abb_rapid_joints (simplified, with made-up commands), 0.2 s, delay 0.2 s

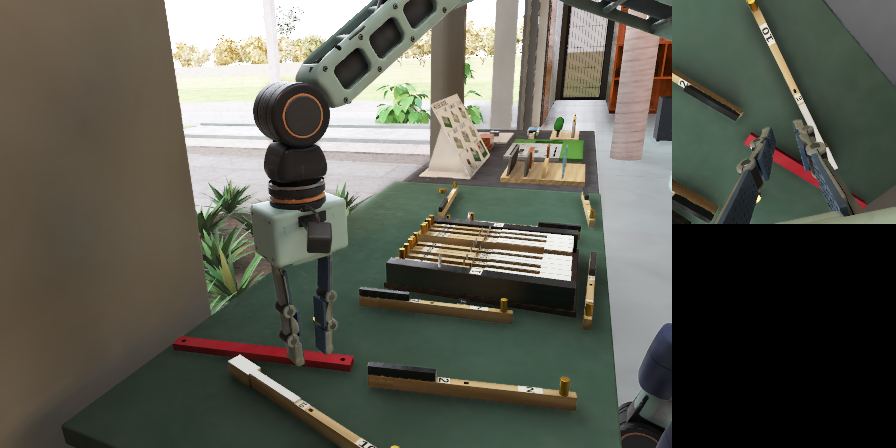R joints -27 64 24 65 -26 56 -97, 523 400 67, 0 0 -100, 51 86 0, 29. Torso joints 445. Base. Camera 243 867 405, 42 -85 -32, -90 -43 -5
MoveAbsJ [-26.9,64.0,23.6,64.7,-25.7,56.2,-96.7], v10, fine, tool0;
g_MoveTo 28.5;
Set_torso [444.7];
Set_base [0.0,0.0,0.0];

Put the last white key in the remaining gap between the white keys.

MoveAbsJ [-29.4,70.7,26.1,52.7,-28.0,61.1,-108.7], v300, fine, tool0;
Set_base [0.0,-0.2,0.0];
